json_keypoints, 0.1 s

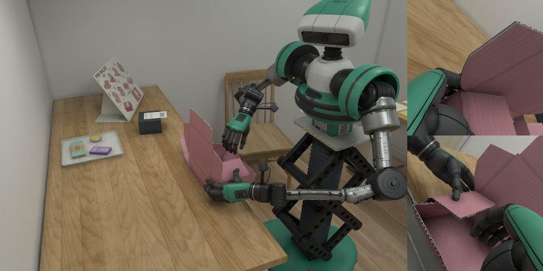R 409 -12 962, 17 9 -98, 80 57 20, 50, tips 15 15 124, 21 80 125, 4 80 125, -12 81 122, -28 83 109. L 529 98 930, 3 -99 -13, -98 -6 18, 96, tips 14 19 118, 21 -96 126, 4 -107 125, -13 -107 122, -28 -104 102. Base. Camera 907 962 1605, -30 -83 -47, -93 36 -2
{"right": {"points": [388.2, -23.2, 1079.3, 381.0, -31.7, 954.8, 437.0, 8.0, 968.5], "thumb": [15.1, 14.9, 124.5], "index": [21.0, 79.6, 125.4], "middle": [4.2, 80.1, 125.1], "ring": [-12.2, 81.0, 121.6], "little": [-27.6, 82.8, 109.0]}, "left": {"points": [525.3, 216.8, 945.2, 472.3, 94.6, 940.2, 586.2, 101.1, 919.6], "thumb": [13.8, 18.9, 118.5], "index": [20.9, -96.3, 126.1], "middle": [3.9, -106.8, 125.2], "ring": [-12.9, -106.9, 122.0], "little": [-27.5, -104.3, 102.1]}, "base": [0.0, 0.0, 0.000]}

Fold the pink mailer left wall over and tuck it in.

{"right": {"points": [358.1, -10.2, 1075.6, 352.1, -14.6, 950.6, 415.0, 15.0, 966.9], "thumb": [15.2, 13.2, 124.6], "index": [21.0, 80.2, 125.4], "middle": [4.2, 80.5, 125.2], "ring": [-12.2, 80.8, 121.6], "little": [-27.6, 83.1, 109.0]}, "left": {"points": [524.9, 216.2, 940.6, 474.7, 94.2, 933.3, 583.6, 100.5, 915.4], "thumb": [1.0, 14.6, 118.5], "index": [20.2, -95.0, 126.7], "middle": [3.8, -106.7, 125.2], "ring": [-12.8, -106.7, 121.5], "little": [-28.6, -104.4, 102.0]}, "base": [0.1, 0.1, 0.000]}
